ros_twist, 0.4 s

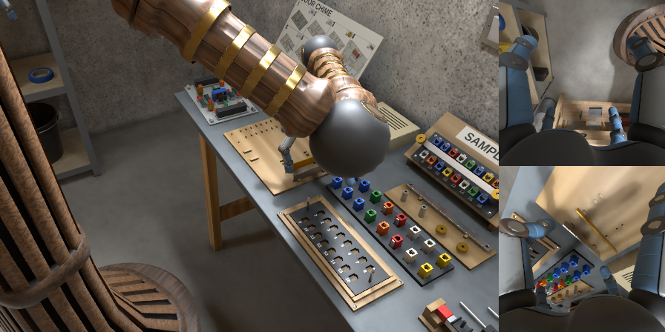R 488 -435 72, -5 -9 -100, 90 -45 0, 131, tips 0 -76 179, 142 0 161, 0 75 179, -145 0 158. L 293 653 278, 0 0 -100, 39 -92 0, 195, tips 0 110 179, 110 0 179, 0 -110 179, -110 0 179. Base. Camera -300 -780 788, 61 43 -66, 57 -82 0

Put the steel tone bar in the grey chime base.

right_twist: {linear: {x: 0.002, y: 0.002, z: -0.014}, angular: {x: 0.00, y: 0.00, z: 0.00}}
right_gripper: {position: 0.132}
right_thumb: {thumb_x: 0.000, thumb_y: 0.000, thumb_z: 0.000}
right_index: {index_x: 0.000, index_y: 0.000, index_z: 0.000}
right_middle: {middle_x: 0.000, middle_y: 0.000, middle_z: 0.000}
right_ring: {ring_x: 0.000, ring_y: 0.000, ring_z: 0.000}
left_twist: {linear: {x: 0.000, y: 0.000, z: 0.000}, angular: {x: 0.00, y: 0.00, z: 0.00}}
left_gripper: {position: 0.195}
left_thumb: {thumb_x: 0.000, thumb_y: 0.000, thumb_z: 0.000}
left_index: {index_x: 0.000, index_y: 0.000, index_z: 0.000}
left_middle: {middle_x: 0.000, middle_y: 0.000, middle_z: 0.000}
left_ring: {ring_x: 0.000, ring_y: 0.000, ring_z: 0.000}
cmd_vel: {linear: {x: 0.000, y: 0.000}, angular: {z: 0.000}}
